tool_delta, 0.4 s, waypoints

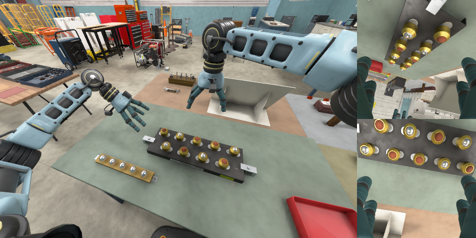R 108 280 376, 0 100 0, -99 0 14, 112, tips 19 -66 131, 19 66 131, -19 66 131, -19 -66 131. L -160 360 385, 67 74 -8, -10 20 97, 112, tips 19 66 131, 19 -66 131, -19 -66 131, -19 66 131. Base. Camera 1419, 0 69 72, 100 0 0

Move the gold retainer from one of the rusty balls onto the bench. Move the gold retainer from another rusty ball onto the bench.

R501499500500500500500 L487529544476564470500m500500500 B500500500
